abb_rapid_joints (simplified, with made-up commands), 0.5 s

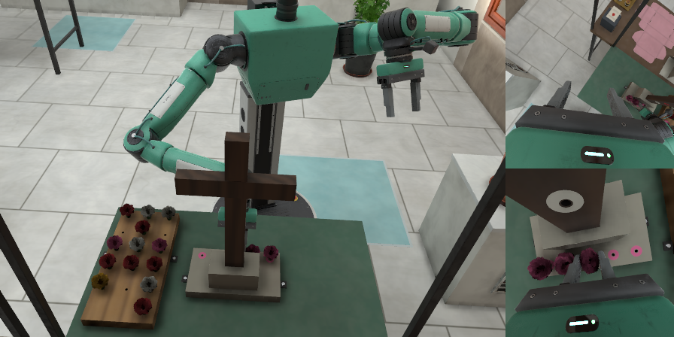R joints 40 50 -50 106 -142 84 -115, 618 -336 876, 41 -15 -90, -35 -94 0, 33. L joints 116 29 -87 97 -94 94 72, 632 100 1303, 50 4 -87, 9 -100 0, 72. Torso joints 678. Base. Camera 1352 -564 1845, -72 26 -65, 31 95 4
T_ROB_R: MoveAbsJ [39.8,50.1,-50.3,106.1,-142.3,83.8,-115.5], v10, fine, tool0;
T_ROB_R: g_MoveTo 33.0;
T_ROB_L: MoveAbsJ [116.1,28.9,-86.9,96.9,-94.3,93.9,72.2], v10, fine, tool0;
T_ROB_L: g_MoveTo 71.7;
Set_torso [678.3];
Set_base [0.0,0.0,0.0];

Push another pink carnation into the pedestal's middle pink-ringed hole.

T_ROB_R: MoveAbsJ [38.5,49.4,-51.4,103.8,-143.4,81.3,-115.6], v50, fine, tool0;
T_ROB_R: g_MoveTo 25.2;
T_ROB_L: MoveAbsJ [116.1,28.7,-87.0,96.5,-94.3,93.9,72.0], v10, fine, tool0;
